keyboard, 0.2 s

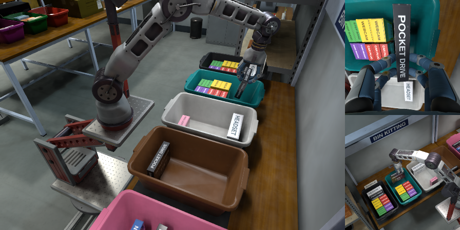R 349 510 890, -10 99 4, 91 11 -41, 23, tips 18 -19 146, 18 20 146, -18 19 146, -18 -20 146. Base. Camera 731, 0 64 77, 100 0 0

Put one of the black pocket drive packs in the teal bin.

> a10 f27 w4 x15
